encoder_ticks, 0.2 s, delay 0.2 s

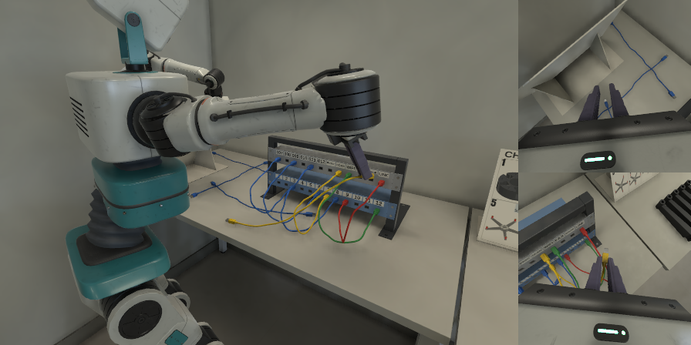R joints 112 60 -107 111 -109 83 -98, 533 -355 239, 42 -26 -87, -52 -86 0, 13. L joints 120 49 -117 115 -97 99 -50, 452 340 239, 17 47 -87, 94 -34 0, 23. Torso joints 340. Base. Camera -152 -754 530, 58 73 -36, 78 -62 0
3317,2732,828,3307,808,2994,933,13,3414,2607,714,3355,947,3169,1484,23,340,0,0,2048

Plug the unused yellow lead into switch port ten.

3273,2773,850,3305,855,2813,570,0,3414,2607,714,3355,947,3170,1484,23,340,0,0,2048
